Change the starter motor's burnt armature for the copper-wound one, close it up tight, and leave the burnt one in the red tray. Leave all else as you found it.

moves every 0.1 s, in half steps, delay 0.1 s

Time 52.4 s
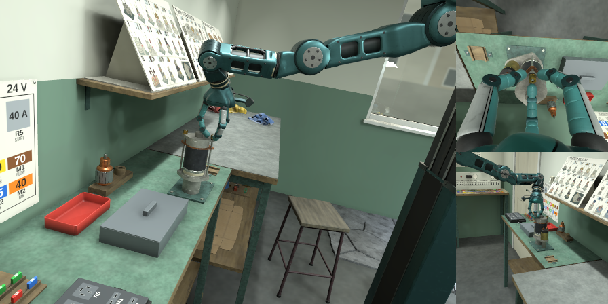C517 R496558482500600500440500420023t500480653i517510653m484510652e550490469

Rm504498500
Rt500506500i495497500m505497500
R502500501t500506500i495497500m505497500
Rt500504500i499500500m505497500
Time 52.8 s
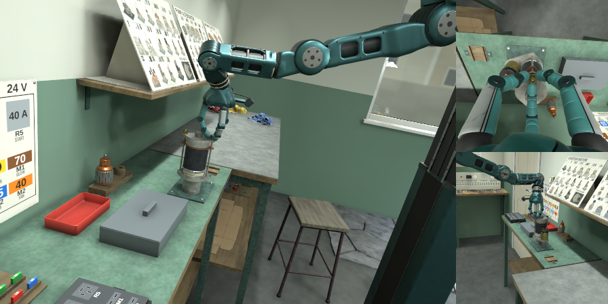C517 R495558482500600500440500420013t500486653i513508653m488507653e550490469

Rt500503499i496498498m503498499
Rt500511493i484491490m514492490
Rt500517490i476486484m522487484
hold
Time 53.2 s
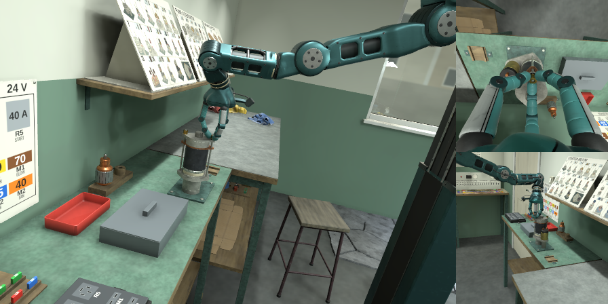C517 R496558482500600500440500420008t500489652i512507653m490506652e551490469

R500498500m520489486
R500498500500480500500i479488486
R500498500500450500500
R500498500500420500500
